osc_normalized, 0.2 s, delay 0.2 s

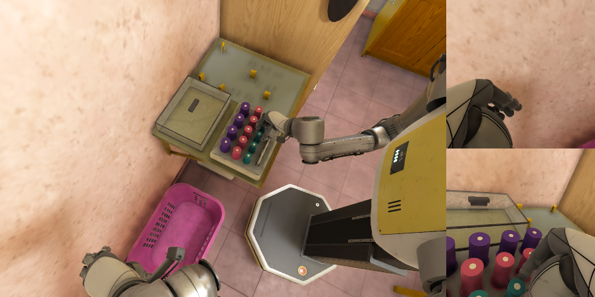R 408 -188 112, 25 22 -94, 67 -74 1, 10, tips 15 31 134, 17 67 136, 7 48 68, -11 46 60. L 579 346 380, 0 0 -100, -100 0 0, 104, tips 9 10 133, 25 -112 135, 6 -113 135, -11 -113 131. Base. Camera 426 245 950, 10 -36 -93, -93 -35 3

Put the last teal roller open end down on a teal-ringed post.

[0.003, 0.000, 0.027, 0.000, 0.000, 0.000, 0.77, -0.001, -0.009, -0.002, 0.000, 0.006, 0.002, 0.000, 0.000, 0.000, 0.000, 0.000, 0.000, 0.000, 0.000, 0.000, 0.000, 0.000, 0.000, -1.00, 0.000, 0.000, 0.000, 0.000, 0.000, 0.000, 0.000, 0.000, 0.000, 0.000, 0.000, 0.000, 0.000, 0.000, 0.000]
